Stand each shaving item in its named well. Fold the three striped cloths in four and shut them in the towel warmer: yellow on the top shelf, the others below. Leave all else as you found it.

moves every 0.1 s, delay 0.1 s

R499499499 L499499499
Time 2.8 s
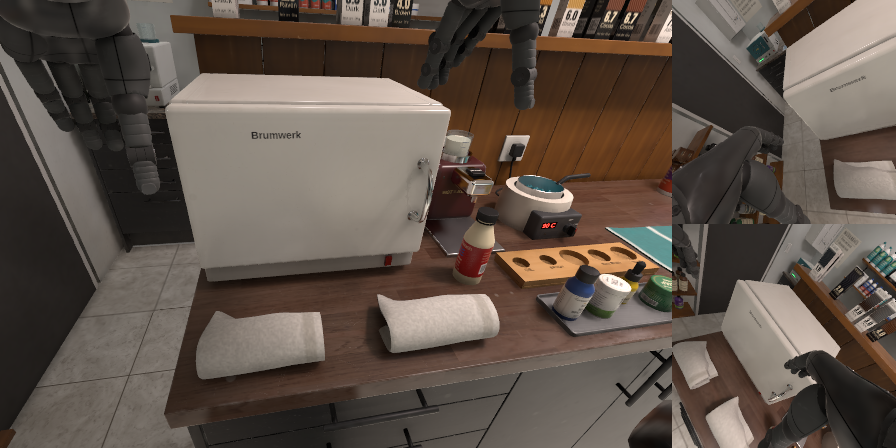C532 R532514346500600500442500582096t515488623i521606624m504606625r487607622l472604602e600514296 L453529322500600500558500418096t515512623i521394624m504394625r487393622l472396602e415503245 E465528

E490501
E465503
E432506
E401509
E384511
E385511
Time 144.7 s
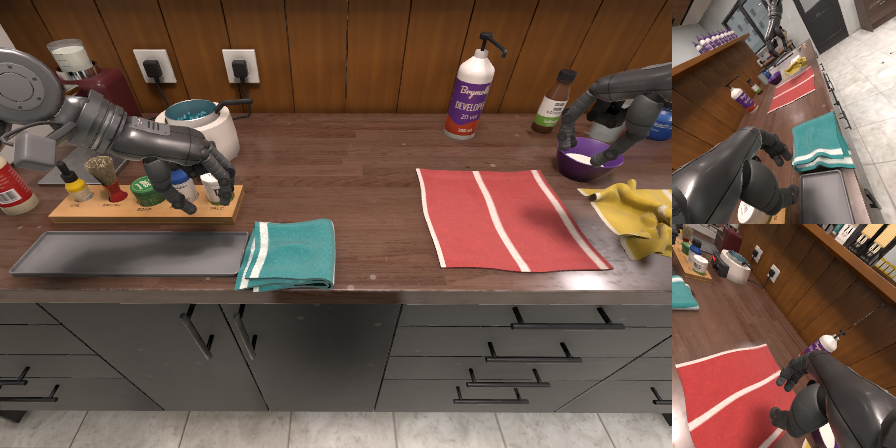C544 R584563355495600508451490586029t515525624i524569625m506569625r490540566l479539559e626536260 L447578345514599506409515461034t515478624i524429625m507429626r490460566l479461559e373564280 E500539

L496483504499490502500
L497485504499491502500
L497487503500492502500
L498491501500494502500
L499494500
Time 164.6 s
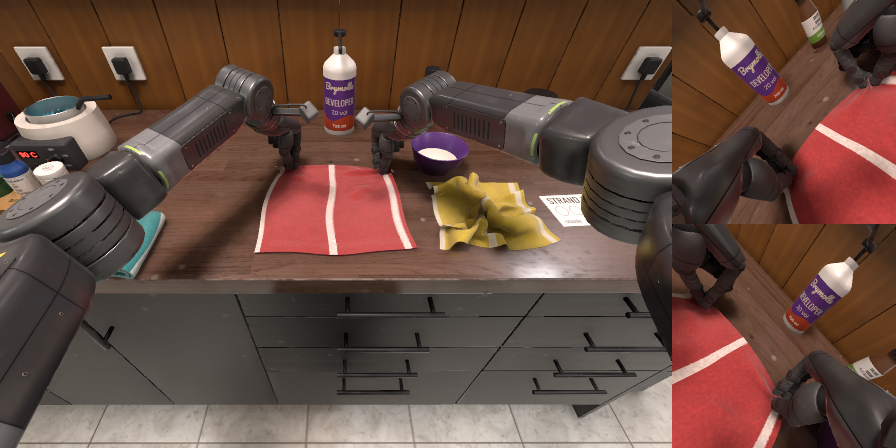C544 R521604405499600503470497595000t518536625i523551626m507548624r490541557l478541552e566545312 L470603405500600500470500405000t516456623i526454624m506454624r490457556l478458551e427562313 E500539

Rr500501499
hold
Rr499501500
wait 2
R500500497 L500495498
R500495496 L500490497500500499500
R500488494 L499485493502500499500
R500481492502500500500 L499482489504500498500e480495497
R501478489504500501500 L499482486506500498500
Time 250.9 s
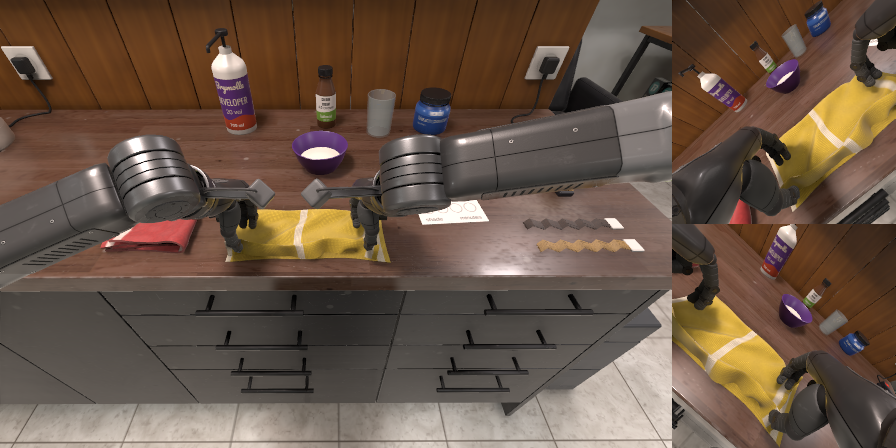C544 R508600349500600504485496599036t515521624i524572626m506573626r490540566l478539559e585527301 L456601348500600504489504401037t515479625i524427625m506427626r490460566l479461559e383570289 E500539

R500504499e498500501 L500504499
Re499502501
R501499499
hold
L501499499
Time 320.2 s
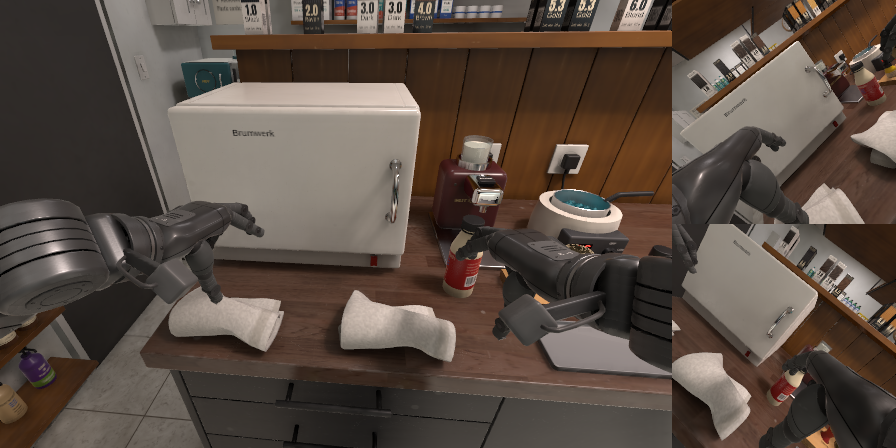C531 R545573333492590542484457589094t515493624i524601625m507601625r490541566l479539560e622535257 L460570345519589542463546419094t515507624i524398626m507399625r490460566l479461559e375576284 E506526

R520488494504492501500 L503487500504509498500
R515491496503494501500 L502489500503506499500
R511494497502496500500 L501493500502504499500
hold
L500498500501501500500
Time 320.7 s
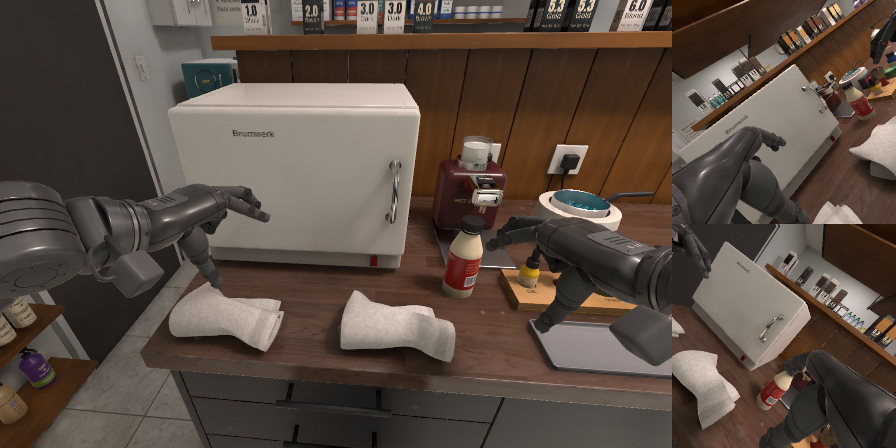C531 R553568331486588546475452584094t515493624i524601625m507601625r490541566l479539560e629543242 L461564346527586544455552427094t515507624i524398626m507399625r490460566l479461559e373575282 E506526

R499499500
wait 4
L500500499
hold
L500500500
hold
hold
hold
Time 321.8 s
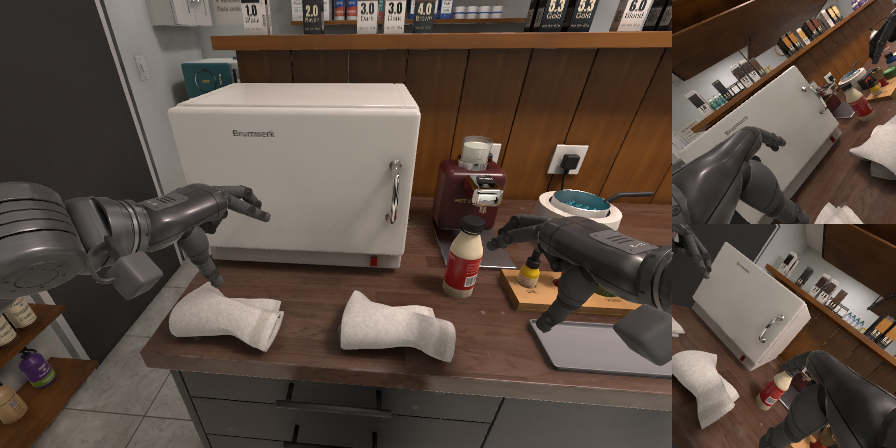C531 R553568331486588546475452584094t515493624i524601625m507601625r490541566l479539560e630543242 L461565346527585544455552428094t515507624i524398626m507399625r490460566l479461559e373575282 E506526

E494502
E476509
E449519
E417531
E388542
E363551
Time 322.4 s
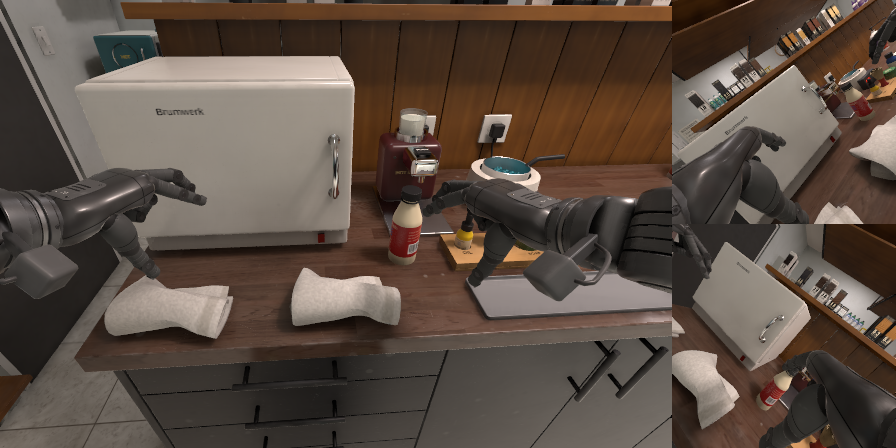C535 R530567342477588542457452577094t515493624i524601625m507601625r490541566l479539560e624542271 L437563336517585549472552419094t515507624i524398626m507399625r490460566l479461559e365573254 E493531

E345558
E335562
E334562
E342560
E359553
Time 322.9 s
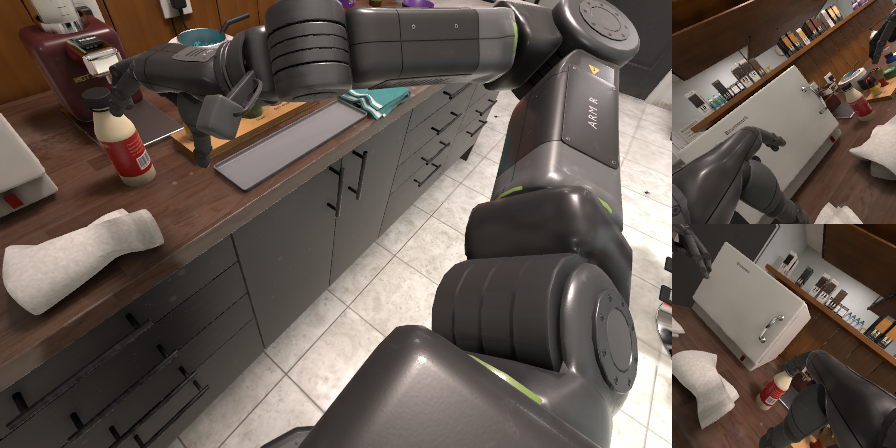C551 R438563334453588511415452521094t515493624i524601625m507601625r490541566l479539560e554537355 L379559262475585546540552424094t515507624i524398626m507399625r490460566l479461559e390569153 E446548

E382545
E411533
E444521
hold
hold
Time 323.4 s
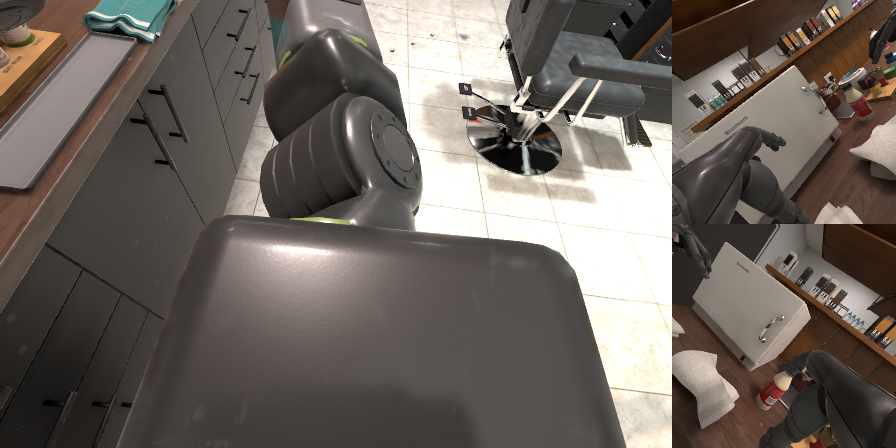C560 R395560293454588486416452475094t515493624i524601625m507601625r490541566l479539560e484535370 L381557201455585527573552455094t515507624i524398626m507399625r490460566l479461559e446567113 E415560

hold
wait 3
E501500
E510496
E529489
E557479
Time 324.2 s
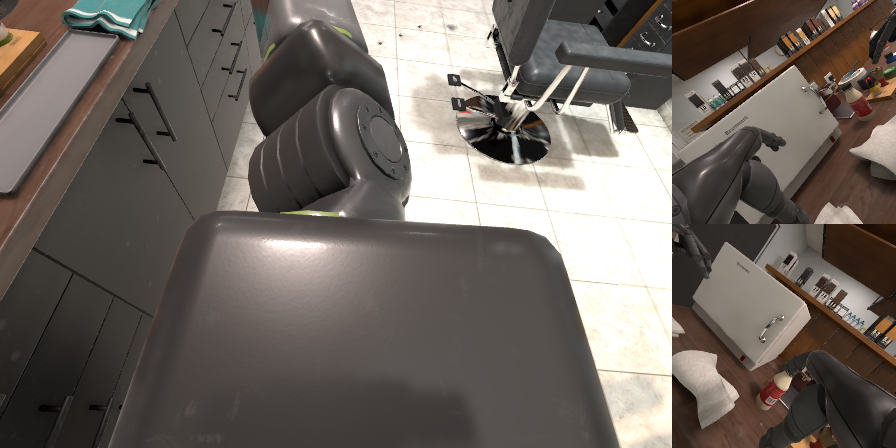C560 R394560291454588485416452473094t515493624i524601625m507601625r490541566l479539560e482535370 L382557199455585526573552456094t515507624i524398626m507399625r490460566l479461559e448567112 E414560

E588468
E616458
E639450
E656444
E668440
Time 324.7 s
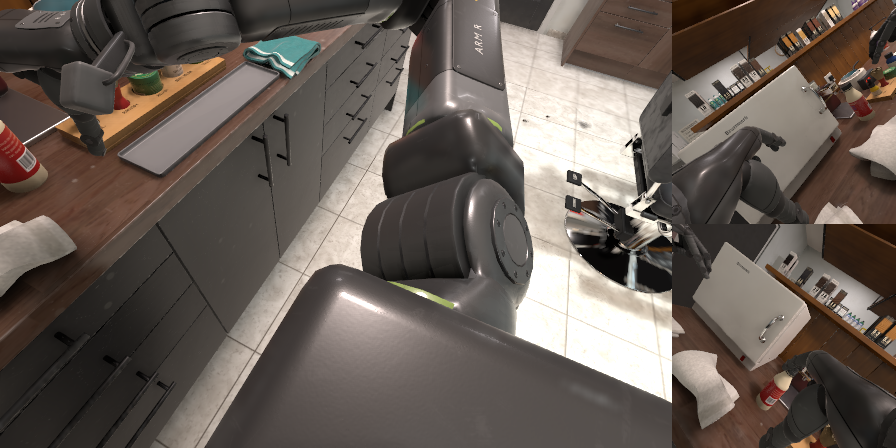C553 R429562329453588507413452513094t515493624i524601625m507601625r490541566l479539560e543537360 L377558252471585543546552428094t515507624i524398626m507399625r490460566l479461559e398569144 E441551

E671438
E667439
E657443
E639450
E614459
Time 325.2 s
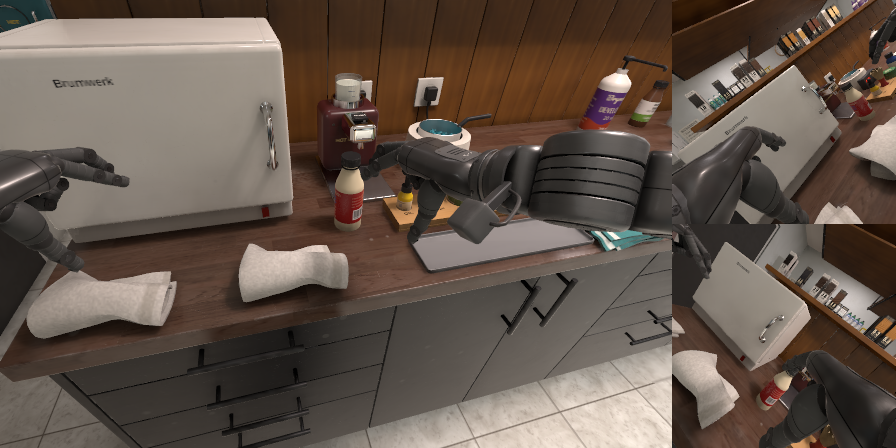C537 R526566343475588541455452575094t515493624i524601625m507601625r490541566l479539560e623541276 L433563334515585550474552419094t515507624i524398626m507399625r490460566l479461559e364573249 E491532

E585469
E553481
hold
hold
hold
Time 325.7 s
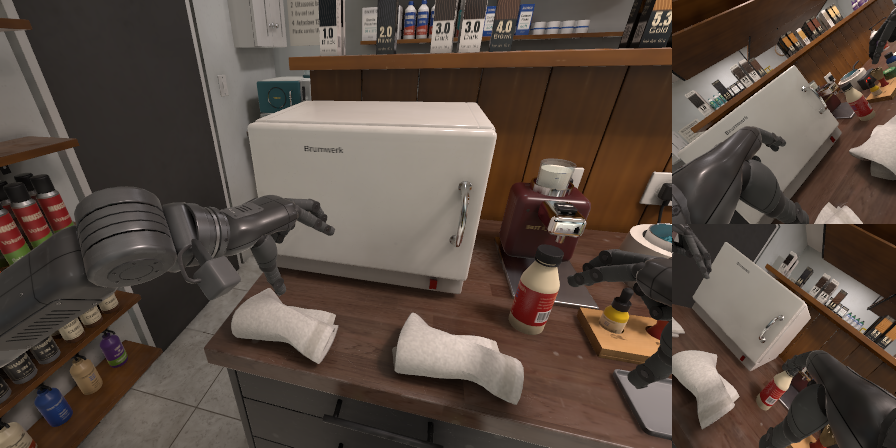C528 R571569318495588548492452587094t515493624i524601625m507601625r490541566l479539560e629544216 L483565350535585539442552437094t515507624i524398626m507399625r490460566l479461559e384576303 E517523

hold
hold
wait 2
B496497500
B488489500
B478478500
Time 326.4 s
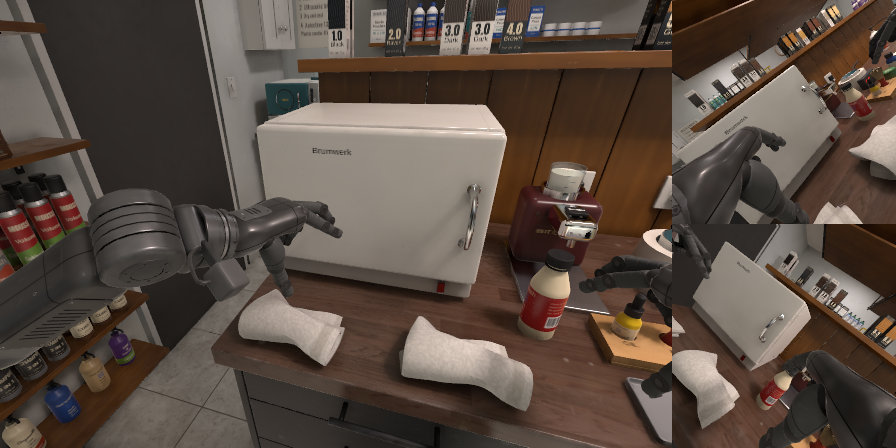C528 R572569317496588547493452588094t515493624i524601625m507601625r490541566l479539560e629544214 L485566350535586538441552438094t515507624i524398626m507399625r490460566l479461559e385575304 E517523

B469469500
B462463500
B457457500
B455455500
R500500501 B456456500
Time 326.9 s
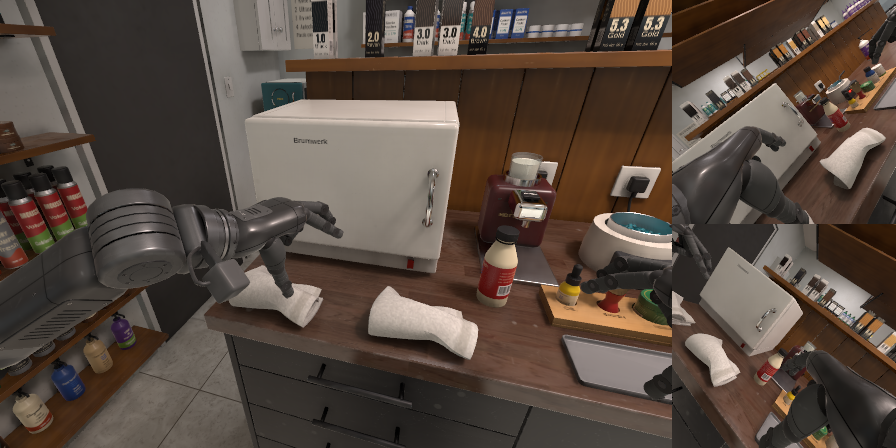C527 R572569317496588548493452587094t515493624i524601625m507601625r490541566l479539560e627544217 L485565350535585538441552438094t515507624i524398626m507399625r490460566l479461559e384575308 E517523

B458459500
B462463500
B470470500
B479479500
B489489500
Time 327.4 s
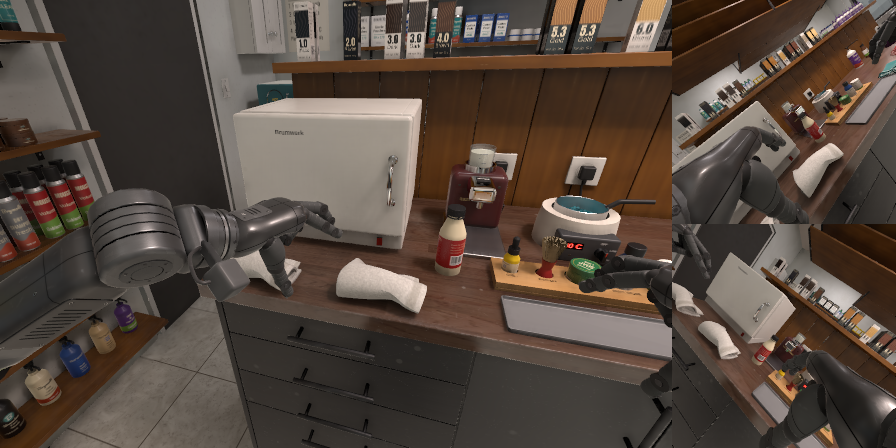C527 R572569318496587548493452587094t515493624i524601625m507601625r490541566l479539560e627544218 L485565351535585539441552438094t515507624i524398626m507399625r490460566l479461559e384576308 E517523

hold
hold
hold
hold
hold
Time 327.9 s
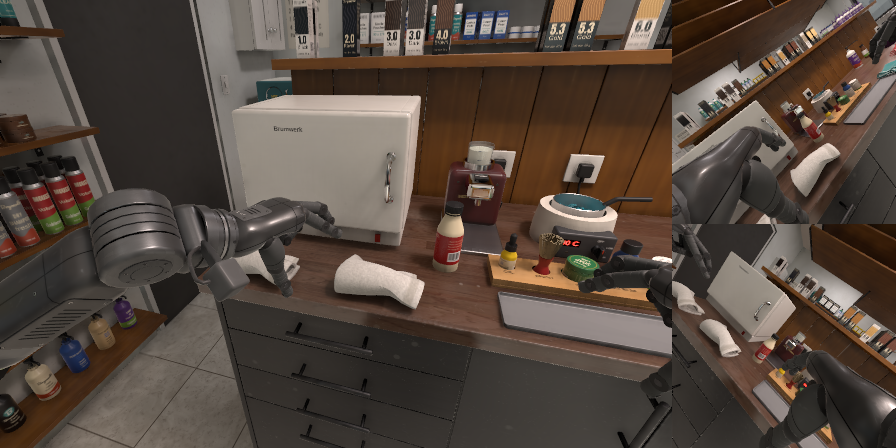C528 R572569317496588548493452588094t515493624i524601625m507601625r490541566l479539560e629544214 L485566350535585538441552438094t515507624i524398626m507399625r490460566l479461559e386576304 E517523

hold
hold
hold
L500498503499498498500t500497500m500504500
L501497506498496495500t500491500i500506500m500509500
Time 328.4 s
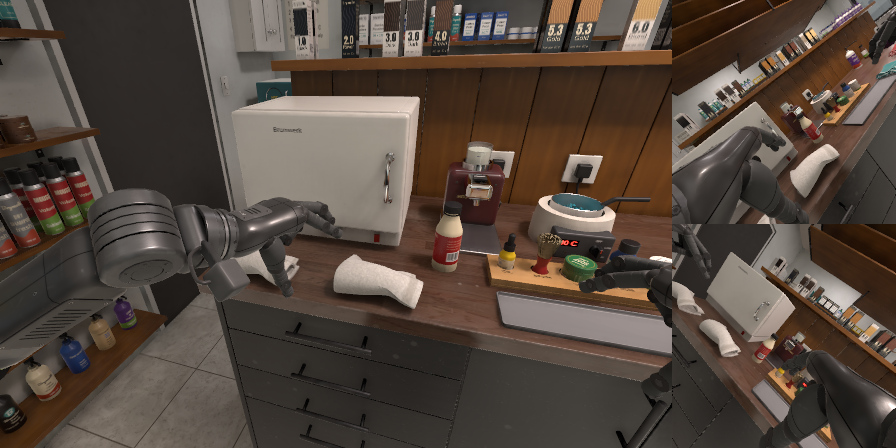C527 R572569318496588548493452587094t515493624i524601625m507601625r490541566l479539560e629544215 L485565350535585538441552438093t515507624i524398626m507399625r490460566l479461559e385576305 E517523

L503496510497494493500t500489500i500509500m500512500
L504495512496493491500t500490500i500509499m500512500
L504494515495491490500t500489500i500509499m500512500
L504494516495490489500t500489500i500510500m500512500
L504493516495490488500t500490500i500512500m500511500
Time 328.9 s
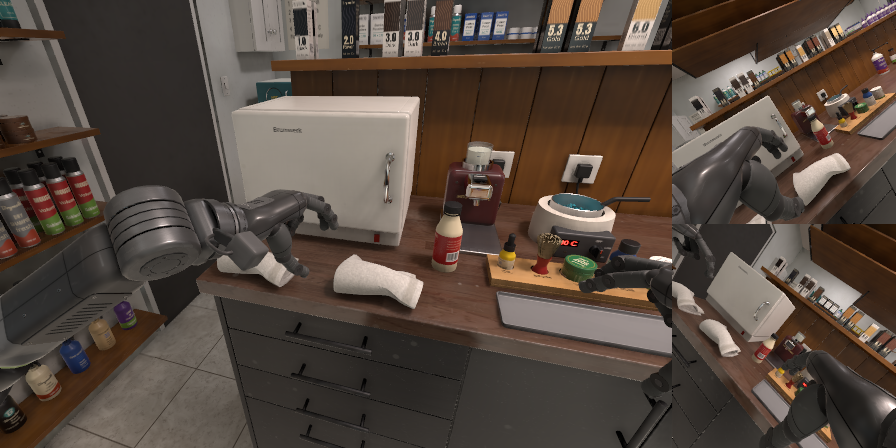C527 R572569318496588548493452587094t515493624i524601625m507601625r490541566l479539560e629544215 L487563357543582537457555428061t515491625i524412625m507417625r490460566l479461559e388578307 E517523

L504493516494489488500t500491500i500512500m500505500
L504493517494489488500t500498500i500505500m500504500
L505494517495490488500t500497500i500504500
L505494516495490488500
L505494516495489488500t501492498i500505499m500504499r500500498l500500499
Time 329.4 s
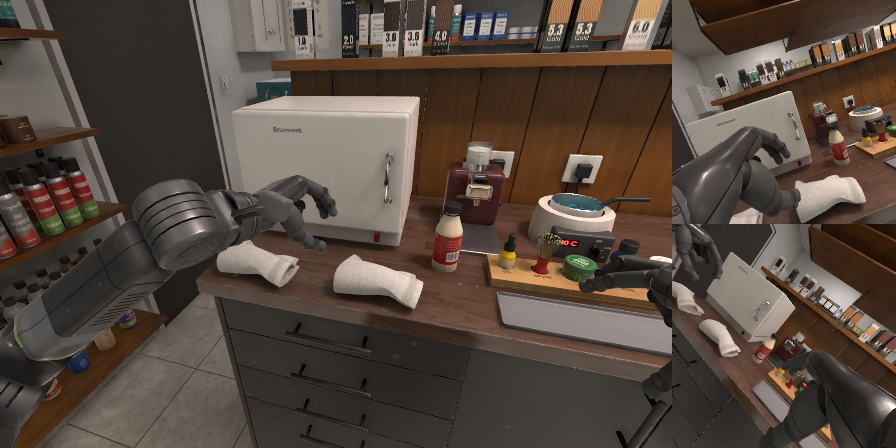C527 R572569318496588548493452587094t515493624i524601625m507601625r490541566l479539560e629544215 L489560365553576538483553417041t515482625i524425626m507426625r490460566l479461559e395582312 E517523

L504493516494489488500t500499500i500501500m499500500r500500501l500500501
L504493516495490488500t500501500m500499500r500500501l500500501
L504493516495490488500r500500501
L505494516495489488500
L505494516494489488500
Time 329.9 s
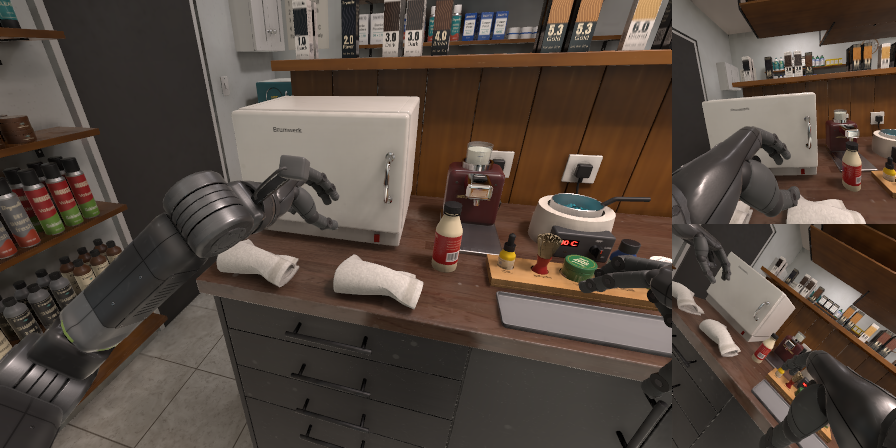C527 R572569318496588548493452587094t515493624i524601625m507601625r490541566l479539560e629544215 L492557374561568541510545411039t515480624i524426625m506426625r490460566l479461560e404586316 E517523

L505494516494489488500
L504493516495489488500e518501508
L504493515495490488500
L504493515495490488500
L505494516494489488500
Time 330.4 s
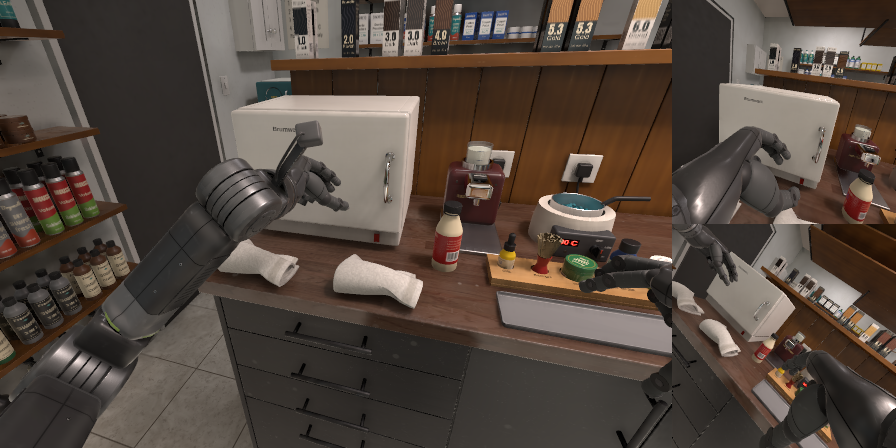C527 R572569317496588548493452587094t515493624i524601625m507601625r490541566l479539560e629544214 L495554383567559546534531411039t515480624i524426626m507426625r490460566l479461560e414587320 E517523

L505493516494489488500
L505493515495489488500
L504493515495490488500
L505494516495490488500
L509496519495490488500
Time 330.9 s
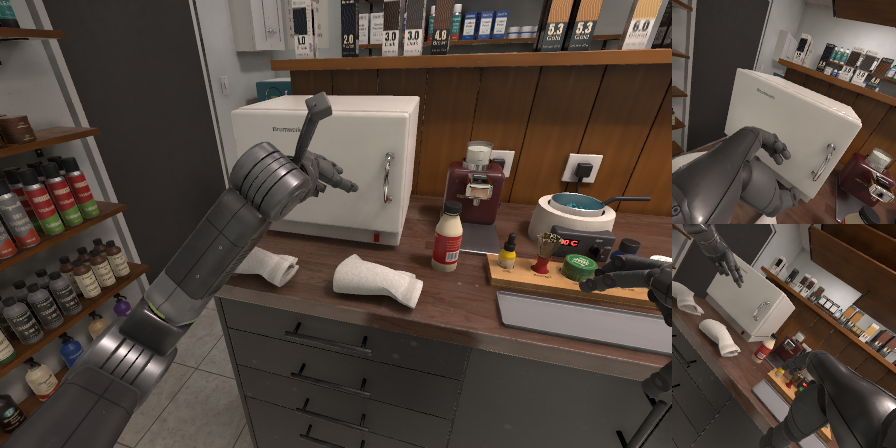C527 R572569317496588548493452587094t515493624i524601625m507601625r490541566l479539560e629544214 L498551391569549553555513417039t515480624i524426626m507426625r490460566l479461560e425587323 E517523

L514500522495490489500
L522508525497493493500e528496504
L528514526499497497500e525497502
L527516523500499499500e522498501
L522514519
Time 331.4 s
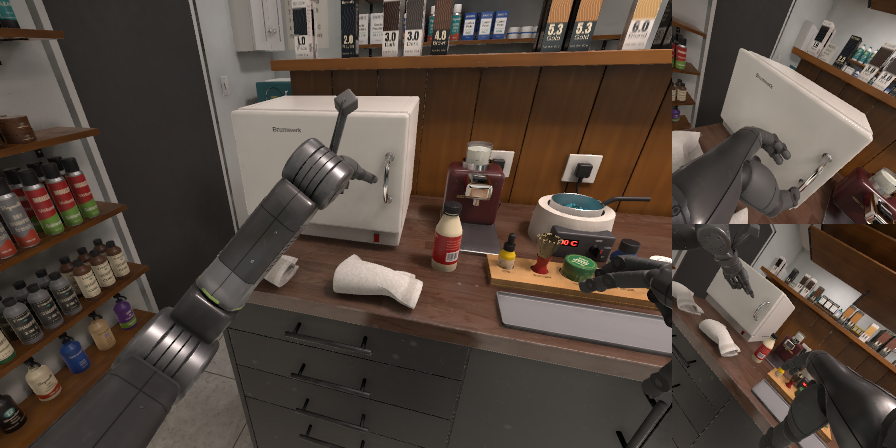C527 R572569318496588548493452587094t515493624i524601625m507601625r490541566l479539560e629544214 L508554404568544558565500424039t515480624i524426626m507426625r490460566l479461560e439585326 E517523

L515510514
L510506509
L504502504
hold
L499499499
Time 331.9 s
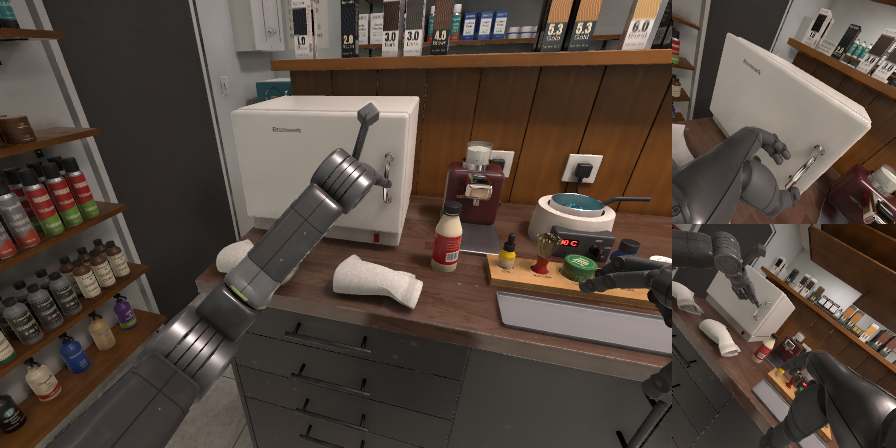C527 R572569317496588548493452587094t515493624i524601625m507601625r490541566l479539560e628544214 L515559410568544559565500424039t515480624i524426626m507426625r490460566l479461560e446585326 E517523

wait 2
L499500500
L501500502
L502501503
L503501503
L503502503
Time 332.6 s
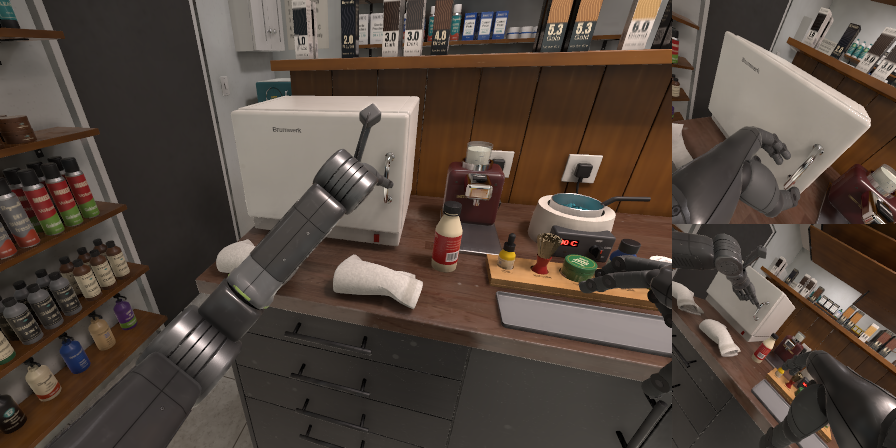C527 R572569317496588548493452587094t515493624i524601625m507601625r490541566l479539560e629544214 L516559411568544559565500424039t515480624i524426626m507426625r490460566l479461560e447585326 E517523

L503501502
L503501502
L503501503
L503502503
L503502503
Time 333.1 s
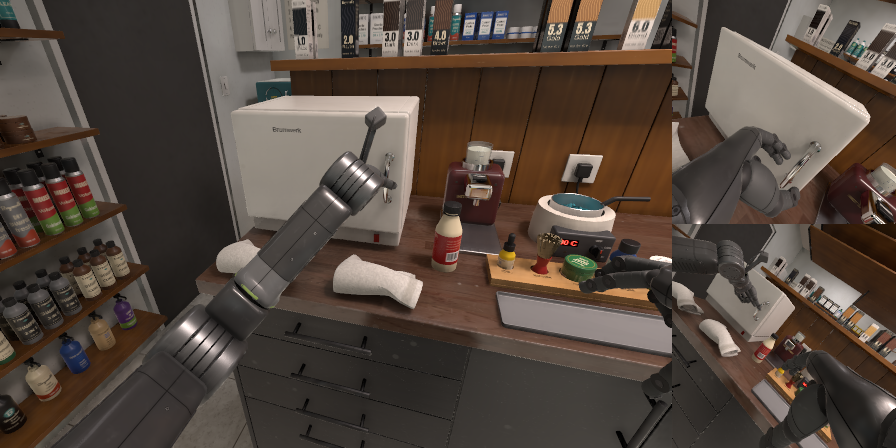C527 R572569317496588548493452587094t515493624i524601625m507601625r490541566l479539560e629544214 L518560412568544559565500424039t515480624i524426626m507426625r490460566l479461560e449584326 E517523

L502502503
L503501502
L503501502
L503502503
L502502503
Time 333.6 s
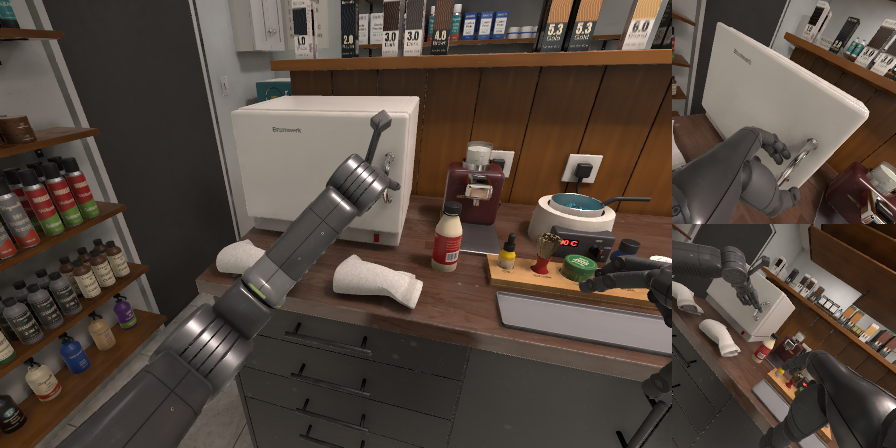C527 R572569317496588548493452587094t515493624i524601625m507601625r490541566l479539560e629544214 L520562414568544559565500424039t515480624i524426626m507426625r490460566l479461560e451584325 E517523

L502501503
L501500501
hold
L499499499
hold
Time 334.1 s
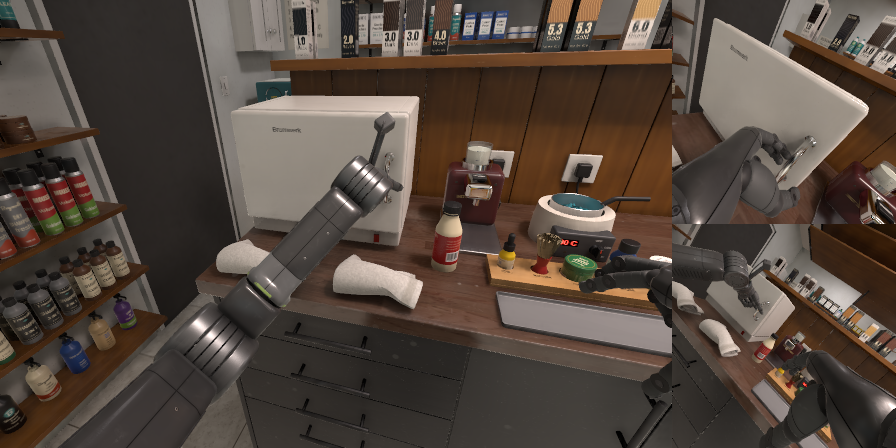C527 R572569317496588548493452587094t515493624i524601625m507601625r490541566l479539560e628544214 L522563415568544559565500424039t515480624i524426626m507426625r490460566l479461560e453584325 E517523

hold
hold
hold
L498498499
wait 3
Lt500495500i500505500m500504500
hold
Lt500495500i500506500m500504500
Lt500496500i500506500m500504500
Lt500496500i500506500m500504500
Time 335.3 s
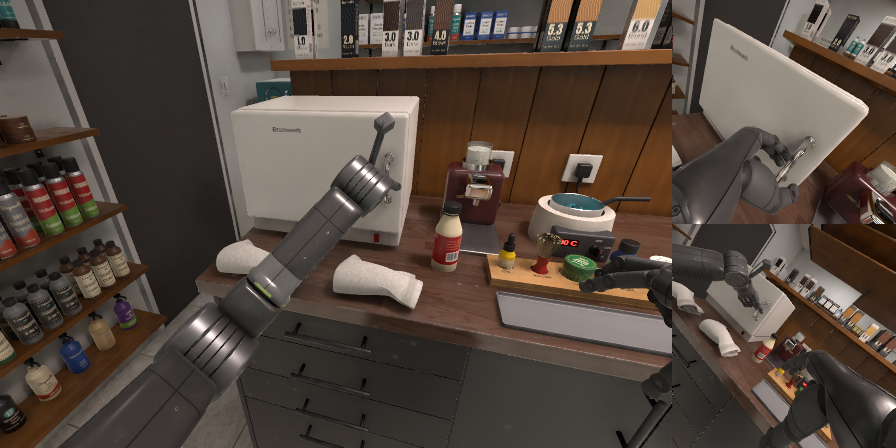C527 R572569317496588548493452587094t515493624i524601625m507601625r490541566l479539560e628544214 L521563415568544559565500424030t515476624i524431626m507430625r490460566l479461560e453584325 E517523

Lt500496500i500506500m500504500
Lt500496500i500506500m500504500
Lt500496500i500506500m500504500
Lt500496500i500506500m500504500
Lt500495500i500506500m500504500
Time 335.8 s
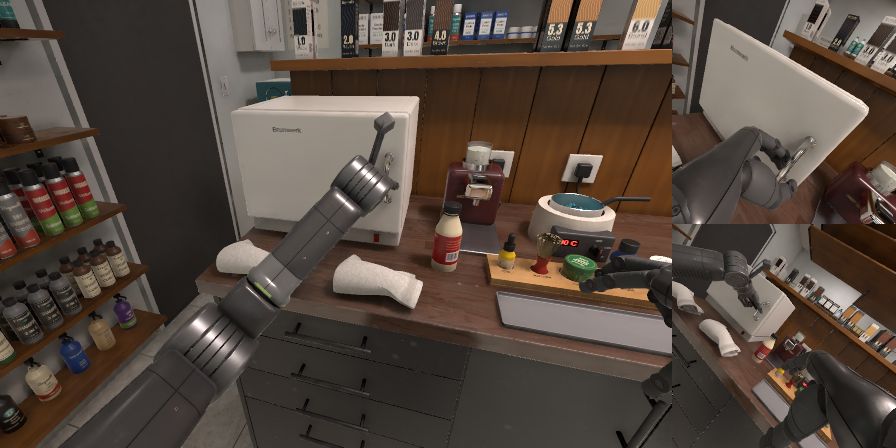C527 R572569317496588548493452587094t515493624i524601625m507601625r490541566l479539560e628544214 L521563415568544559565500424016t515470624i524441626m507436625r490460566l479461560e453584325 E517523

Lt500495500i500506500m500504500
Lt500495500i500505499m500505500
Lt500495500i500502499m500505500
Lt500495500m500505500
Lt500499500m500502500
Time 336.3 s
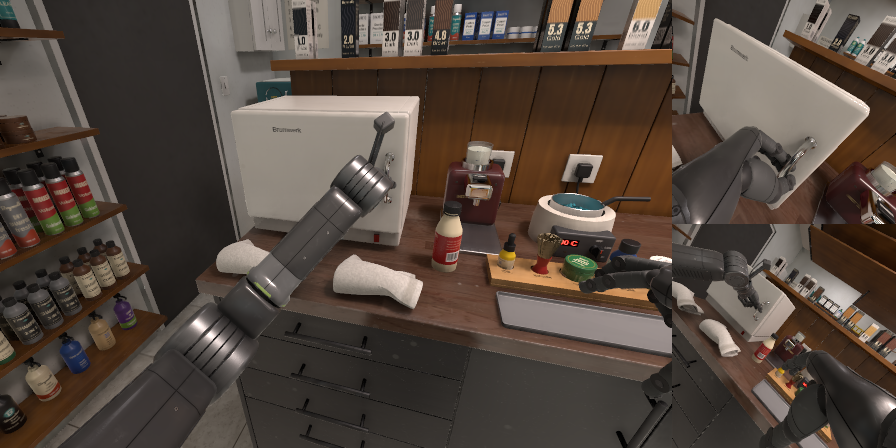C527 R572569317496588548493452587094t515493624i524601625m507601625r490541566l479539560e629544214 L521563415568544559565500424003t515463625i524448626m507443625r490460566l479461560e453584325 E517523

Lt501488495i498507497m499506497r500500499l500500499
Lt503474488i496514494m499512493r500500497l500500497
Lt505464480i495519491m498518489l501500497
Lt505467481m498516490r500500497
Lt505470483m498512493r500500497l501499498
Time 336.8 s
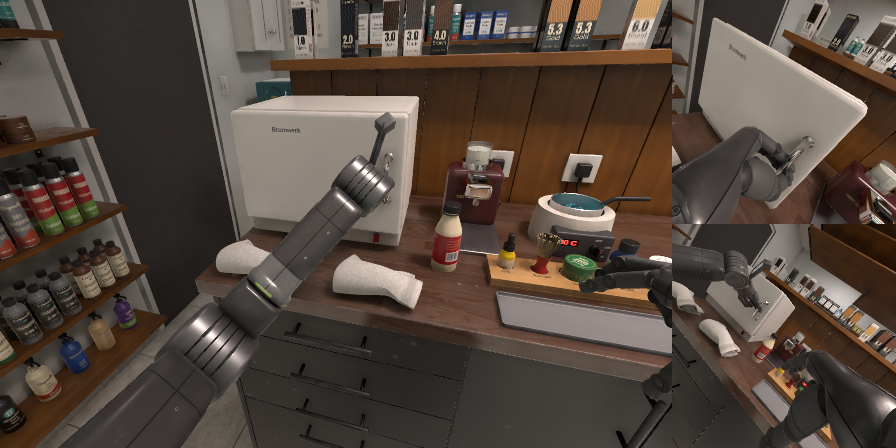C527 R572569317496588548493452587094t515493624i524601625m507601625r490541566l479539560e628544214 L522563415569544558565500424000t515456623i523450624m507449623r490460564l479461557e453584325 E517523

Li496519491r500500497l501500498
Lr500500497l500500498
Lt504470483m497512493r500500497l500500498
Lt505468482l500500498
L494498498r500499497l500499498
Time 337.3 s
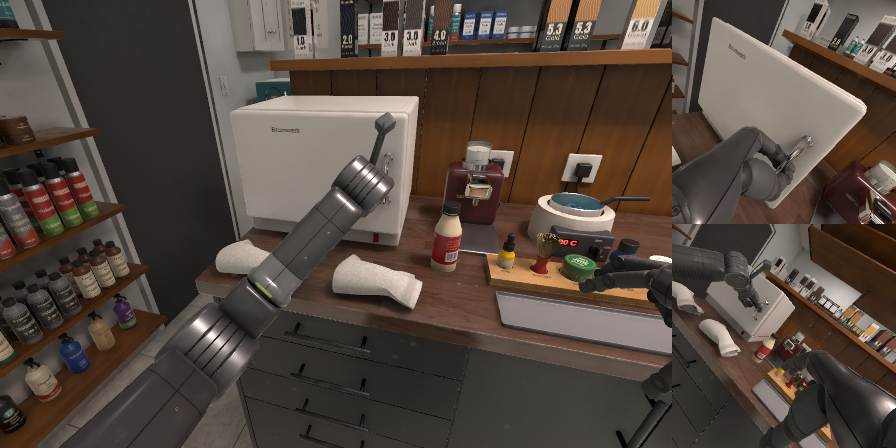C527 R571569317496588548493452587094t515493624i524601625m507601625r490541566l479539560e628544214 L522563415569543558565500424000t515456623i522450625m507450623r490460560l479460554e452584325 E517523

L492499495500500500500l500499498
L490499492
L488499490500501500500r499499499l500499499
L486499489t505467481l500499499
L485499488500501500500r500498499
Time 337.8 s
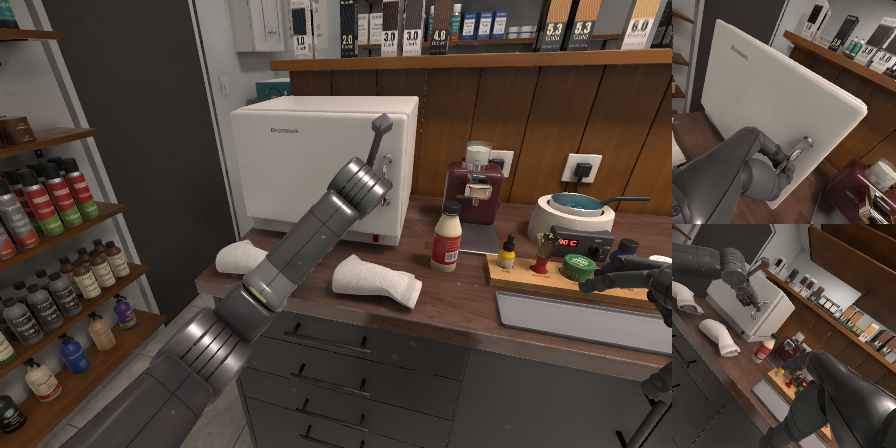C527 R571569317496588548493452587094t515493624i524601625m507601625r490541566l479539560e628544214 L520563412569543558564500423000t515457623i522450625m507450622r490459557l478459552e450586325 E517523

L485499488i496519491
L485499488
L485499488500501500500
L484499488m497512493
L484499488500501500500
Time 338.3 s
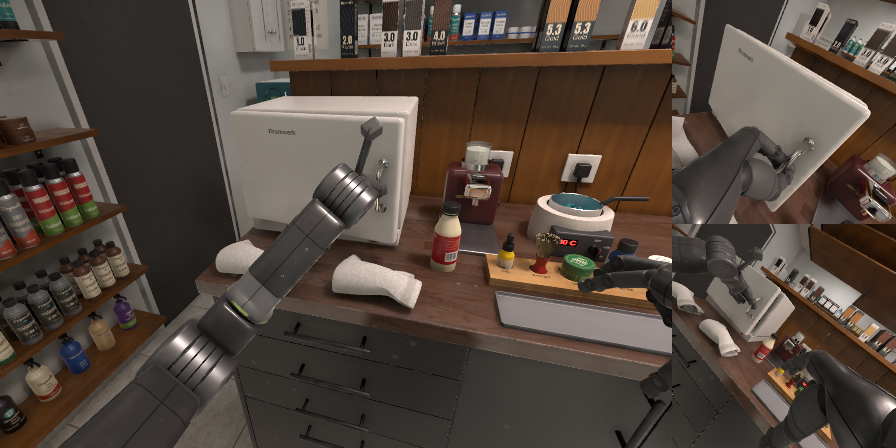C527 R571569318496588548493452587094t515493624i524601625m507601625r490541566l479539560e628544215 L516563405570543556562500422000t515457623i523450625m507451622r490457556l478458551e445590324 E517523

L484499489
L484499489500501500500
L484499489t505466481
L483499489
L483499490500500500500
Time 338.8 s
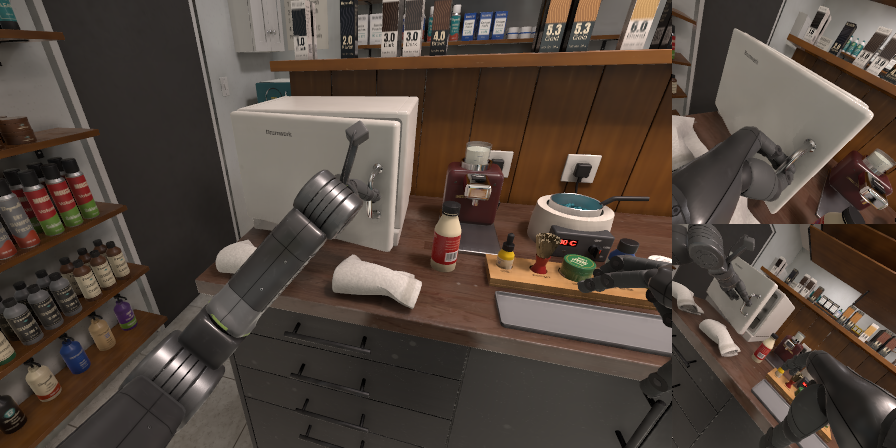C527 R571569318496588548493452587094t515493624i524601625m507601625r490541566l479539560e628544215 L512563399572543554561500420000t515457623i523451625m507452622r490457556l478458551e439594323 E517523

L485499491
L486499493m498511493
L488499495
L490499497
L492499499500499500500
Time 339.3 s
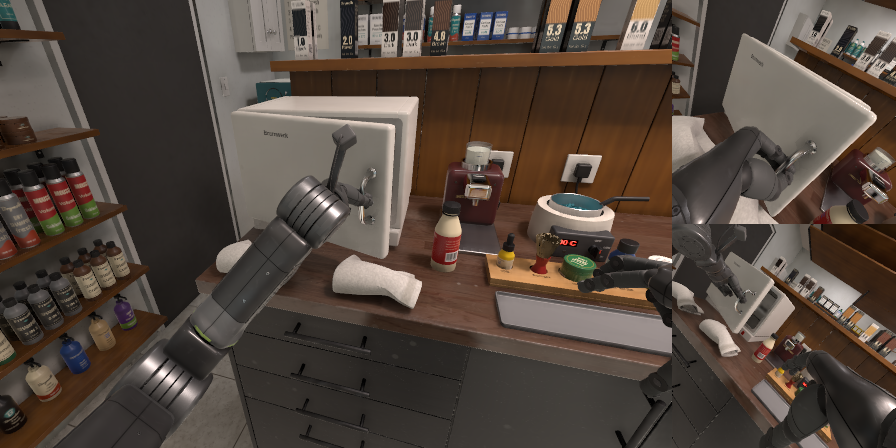C527 R571569318496588548493452587094t515493624i524601625m507601625r490541566l479539560e628544215 L508563393572543554560500420000t515457623i522451625m505453622r490457556l478458551e436596322 E517523

Li495518491
hold
hold
L494499501
L492499499500500500500
L489499495
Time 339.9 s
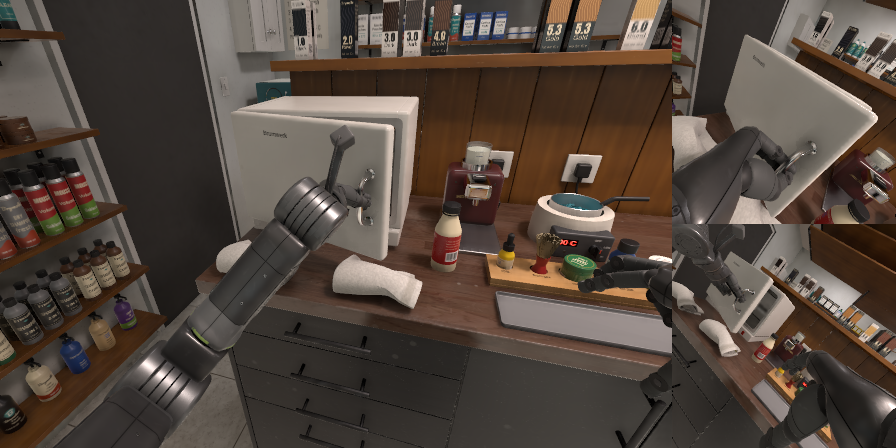C527 R571569318496588548493452587094t515493624i524601625m507601625r490541566l479539560e628544215 L507563392572543554561500420000t515457623i524452625m505453622r490457556l478458551e435596322 E517523

L487500492
L485500491500500500500
L484500490500501501500
L483500489500502501500
L482500489
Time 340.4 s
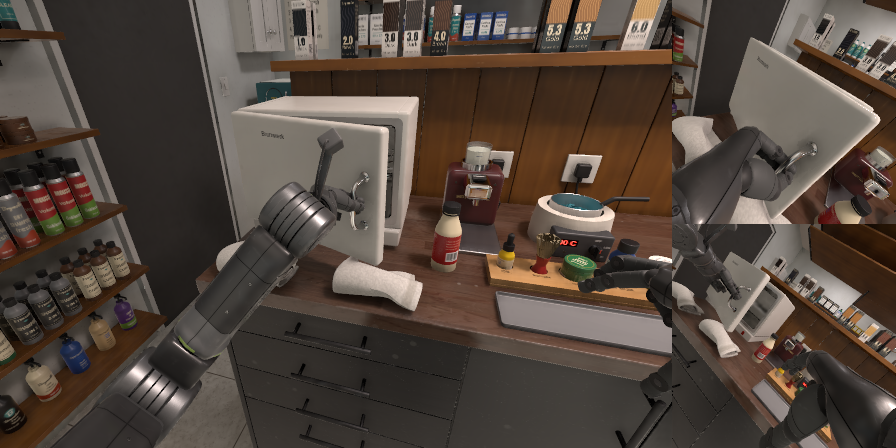C527 R571569318496588548493452587094t515493624i524601625m507601625r490541566l479539560e628544215 L503563388572543554560500420000t515457623i524452625m505453622r490457556l478458551e431598320 E517523

L482500489
L482500489
L482500489500501500500
L483500490
L482500490500502500500
